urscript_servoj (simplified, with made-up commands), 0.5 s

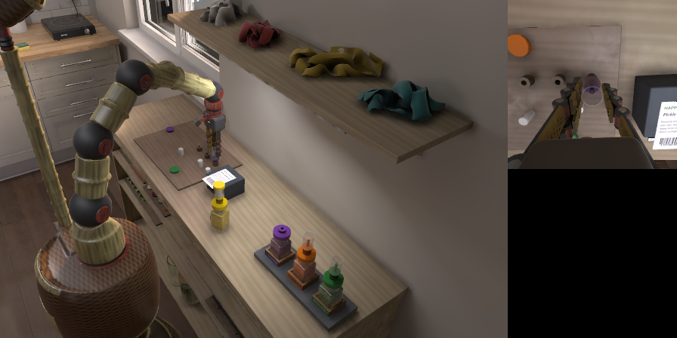R joints -18 16 26 80 0 57 18, 623 190 90, 0 0 -100, -1 -100 0, 32. Torso joints 130. Base. Camera -174 -1080 1112, 50 63 -60, 79 -61 2
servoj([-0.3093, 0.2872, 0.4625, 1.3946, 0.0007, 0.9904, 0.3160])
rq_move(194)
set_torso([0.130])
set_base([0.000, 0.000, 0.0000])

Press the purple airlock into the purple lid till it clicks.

servoj([-0.2547, 0.2123, 0.4207, 1.4121, 0.0068, 1.0928, 0.2574])
rq_move(213)
